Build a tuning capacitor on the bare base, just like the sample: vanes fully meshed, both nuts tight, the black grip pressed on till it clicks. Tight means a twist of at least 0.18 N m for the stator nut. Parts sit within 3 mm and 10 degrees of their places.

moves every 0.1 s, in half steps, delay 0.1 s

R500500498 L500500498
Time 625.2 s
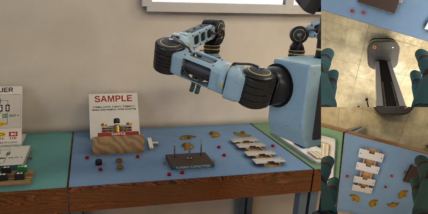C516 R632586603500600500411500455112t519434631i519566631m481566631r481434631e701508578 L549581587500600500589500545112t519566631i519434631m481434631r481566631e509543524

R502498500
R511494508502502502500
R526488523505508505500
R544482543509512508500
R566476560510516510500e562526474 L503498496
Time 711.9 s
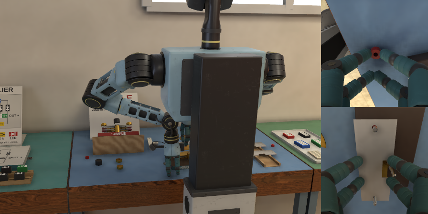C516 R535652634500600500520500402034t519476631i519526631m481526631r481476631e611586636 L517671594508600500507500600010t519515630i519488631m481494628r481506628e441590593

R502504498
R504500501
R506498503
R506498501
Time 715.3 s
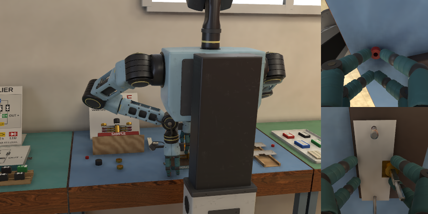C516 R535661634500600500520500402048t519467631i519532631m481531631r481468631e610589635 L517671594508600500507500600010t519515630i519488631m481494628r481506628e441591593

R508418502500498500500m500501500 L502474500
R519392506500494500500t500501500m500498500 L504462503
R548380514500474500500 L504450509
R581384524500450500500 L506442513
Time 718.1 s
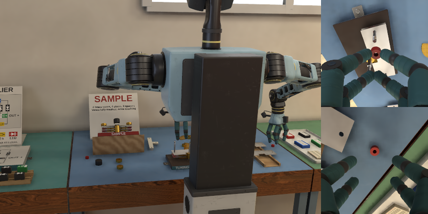C516 R648663677506600493575500566049t519467631i519533631m481533631r481467631e655572614 L527645630509600499506500600010t518515631i519489631m481494628r481506628e450577607

hold
R496498499
R494496499 L496498497
hold
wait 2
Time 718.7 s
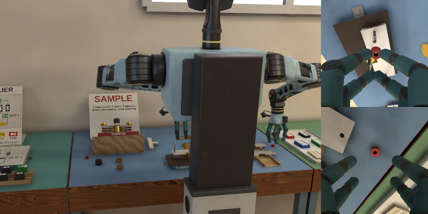C516 R648663677506600493575500566049t519467631i519533631m481533631r481467631e655572614 L527645630509600499506500600010t518515631i519489631m481494628r481506628e450577607

hold
R501504496t500512500i500488500m500488500r500512500 L491500496
R501510496 L482502497
R501520496i500489500m500489500r500511500 L480504496
R501524496t500503499i500494499m500494499r500506499 L482506497
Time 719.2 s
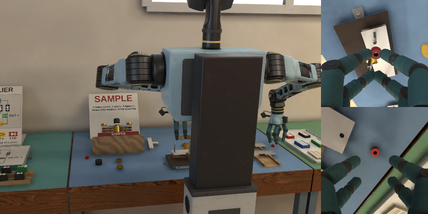C516 R648664677506600493575500566034t519475631i519526631m481526631r481473631e654573614 L526645630509600499506500600010t518515631i519489631m481494628r481506628e449577606

R498528498t500501500i500498500m500497500r500503500 L488508498
R499528496t500503499i500495499m500495499r500504499 L494510497
R498524498t500499500i500500501m500500501r500499500 L498512498
R498516498t500503500i500495499m500495499r500504499 L498510498
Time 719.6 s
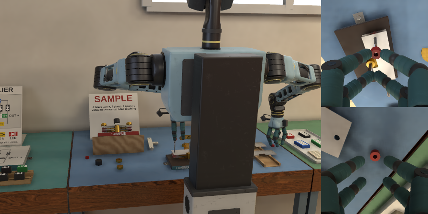C516 R648669677506600493575500566025t519479631i519520631m481520631r481479631e653575615 L524646630509600499506500600010t518515631i519489631m481494628r481506628e448577605

Rt500499501i500502501m500502501r500499501 L498508498
Ri500501500m500501500
hold
Ri500502500
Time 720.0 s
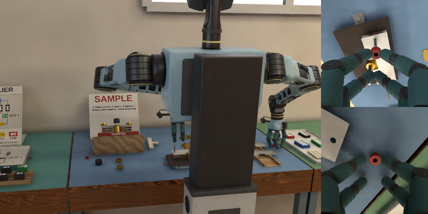C516 R648671677506600493575500566022t519480631i519519631m481519631r481480631e652576616 L524648630509600499506500600010t518515631i519489631m481494628r481506628e448578605

R498500498m500501500 Lt500492497i500511495
Rt500499500
hold
Rt500505500i500495500m500495500r500506500
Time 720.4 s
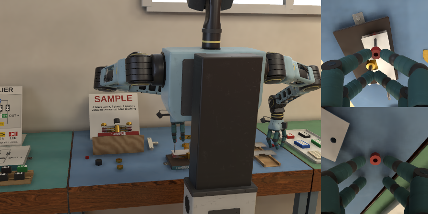C516 R648671677506600494575500566024t519480631i519520631m481520631r481479631e652576616 L524648630509600499506500600010t518515630i519489631m481494628r481506628e448578605

Ri500490500 L498504498
Ri500495500m500495500 L498512498
Rt500505500i500495500m500495500r500506500 L500518498
Rt500505500i500496500m500495500r500505500 L500520498
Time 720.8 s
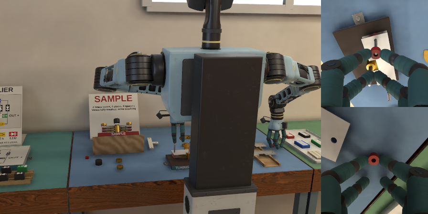C516 R648671677505600494575500566014t519484631i519514631m481516631r481484631e652576616 L524649630509600499506500600010t518515630i519489631m481494628r481506628e448579605

Rt500501499i500498499m500498499r500503499 L498518498
R500500498t500504498i500492497m500494497r500506497 L498514498
Rt500506496i500487494m500490495r500510495
Rt500508497m500490496
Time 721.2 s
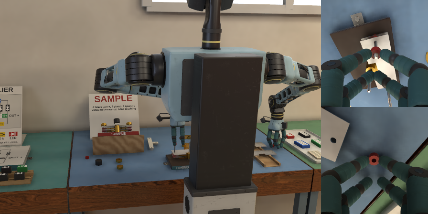C516 R648671677506600494575500566011t519486631i519513631m481511630r481490630e652576616 L524652630509600499506500600010t518515630i519489631m481494628r481506628e449580605

Ri500487495m500492497r500508497
Rm500495498r500505498 L498500498
hold
hold
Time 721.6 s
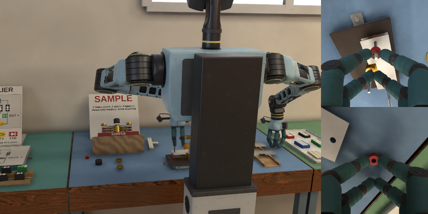C516 R648671677506600494575500566010t519486630i519512630m481507628r481494628e652576616 L524652630509600499506500600010t518515630i519489631m481494628r481506628e449580605

L498510498
L498522498
L498536498
L498542498e510512502
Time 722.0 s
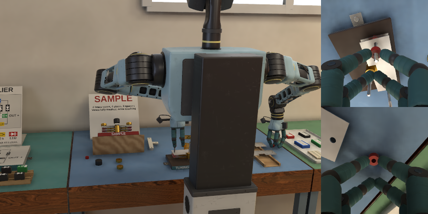C516 R648671677506600494575500566010t519486630i519512630m481507628r481494628e652576616 L524654630509600499506500600010t518515630i519489631m481494628r481506628e449581605

L498538498
L498528498
hold
hold
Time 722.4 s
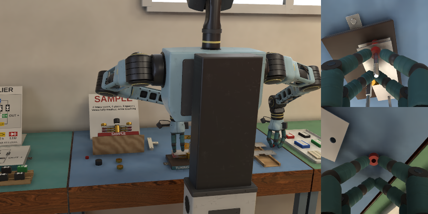C516 R648671677506600494575500566010t519486630i519512630m481507628r481494628e652576616 L524660630509600499506500600010t518515630i519489631m481494628r481506628e450583605

hold
hold
hold
R496482497 Lt500494498i500509496m500505498r500495498
R491464494 Lt500498499i500503499m500502499r500498499
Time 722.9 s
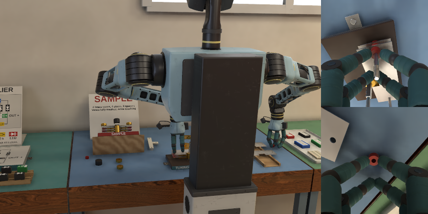C516 R648671677506600493575500566010t519486630i519512630m481507628r481494628e652576616 L524660630509600499506500600010t518515630i519489631m481494628r481506628e450583605

R471438484500502500500 L498498498t500501500i500499500m500499500r500501500
R445422471500506500500 Lt500503500i500497500m500497500r500503500
R411412454500508500500 L498496498t500505500i500495500m500495500r500505500
R385414441500512500500 L498490498t500515500i500483500m500483502r500518502
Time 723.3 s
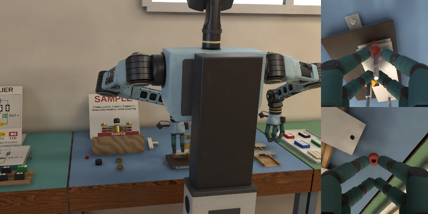C516 R643662675506600494576500565010t519486630i519512630m481507628r481494628e656572613 L524660630509600499506500600015t518517631i519486631m481491629r481508629e450583605

R365422431498512500500 L498470498t500511500i500486500m500483502r500518502
R353434426498514500500 L494448497500502500500t500507500m500485502r500516502
R348444423498514502500 L477422491500514500500i500496500
R346452423498514502500e485496526 L449408482500530500500
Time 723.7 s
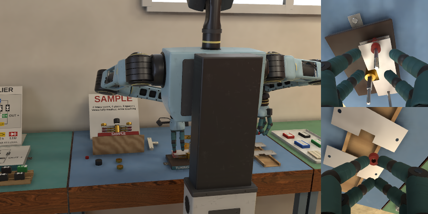C516 R622650664506600494580499560010t519486630i519512630m481507628r481494628e659568608 L523655630509600499507500600040t518528631i519473631m481475631r481525631e449581605

R342460420498514502500 L405418467500560500500m500498500
R341468418498514502500 L363438453500586500500
R339474417498514502500 L332464442500602500500m500499500r500501500
R339480417498514502500 L316482439498608500500
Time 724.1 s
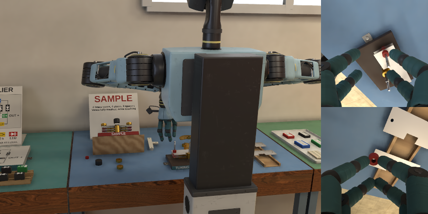C516 R597644652505600493585499553010t519486630i519512630m481507628r481494628e656568613 L508643625508600498539499592040t518528631i519472631m481473631r481527631e438573598

R341488418500512500500 L312496439498610502500
R343496418500512500500 L312508441498608502500
R352504424500510502500e396534573 L323518445498600502500
R367510431500508502500 L341528450498588502500
